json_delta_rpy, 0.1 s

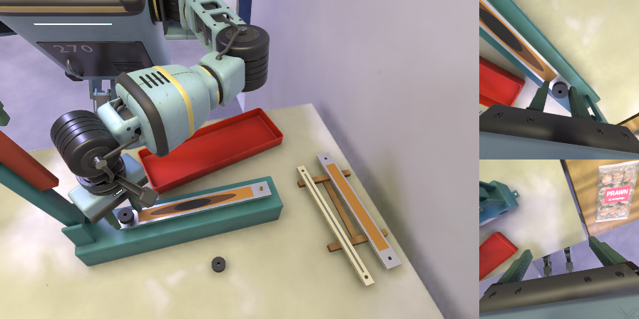R 464 -115 242, 0 0 -100, 0 -100 0, 110. L 590 138 103, 0 0 -100, 71 -71 0, 38. Base. Camera 874 311 636, -60 8 -79, 8 100 4

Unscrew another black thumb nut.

{"left": {"rotation": {"roll": 0.2, "pitch": 0.2, "yaw": -9.5}}}
